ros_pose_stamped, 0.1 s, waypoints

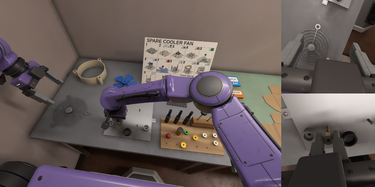R 381 160 64, -1 0 -100, 0 -100 0, 21. L 382 397 273, 6 -37 -93, -99 -17 1, 94. Base. Head 8 54. Camera 123 11 681, 58 8 -81, 13 -99 0
right_pose: {position: {x: 0.3806, y: 0.1599, z: 0.0643}, orientation: {x: 1.000, y: -0.001, z: -0.004, w: 0.001}}
right_gripper: {position: 0.0208}
left_pose: {position: {x: 0.3816, y: 0.3969, z: 0.2726}, orientation: {x: 0.750, y: -0.633, z: 0.144, w: 0.126}}
left_gripper: {position: 0.0940}
base: {forward: 0.0000, left: 0.0000, turn_left: 0.000}
head: {pan: 0.134, tilt: 0.942}

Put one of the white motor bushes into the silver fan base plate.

right_pose: {position: {x: 0.3837, y: 0.1595, z: 0.0555}, orientation: {x: 1.000, y: 0.000, z: -0.001, w: -0.002}}
right_gripper: {position: 0.0136}
left_pose: {position: {x: 0.3817, y: 0.3959, z: 0.2728}, orientation: {x: 0.753, y: -0.629, z: 0.145, w: 0.125}}
head: {pan: 0.129, tilt: 0.942}
